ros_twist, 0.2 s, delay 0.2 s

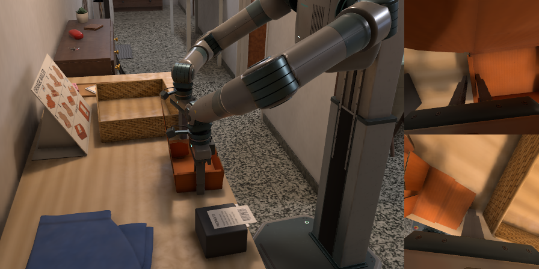R 501 -219 13, 0 -5 -100, 23 -97 5, 0. L 537 148 15, 0 0 -100, -10 -100 0, 26. Base. Camera 846 1262 788, -24 -86 -45, -96 27 0

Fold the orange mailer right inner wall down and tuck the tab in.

right_twist: {linear: {x: -0.002, y: 0.001, z: 0.037}, angular: {x: 0.05, y: -0.11, z: -0.02}}
right_gripper: {position: 0.000}
left_twist: {linear: {x: 0.000, y: -0.002, z: 0.001}, angular: {x: 0.00, y: 0.00, z: 0.00}}
left_gripper: {position: 0.028}
cmd_vel: {linear: {x: 0.000, y: 0.000}, angular: {z: 0.00}}
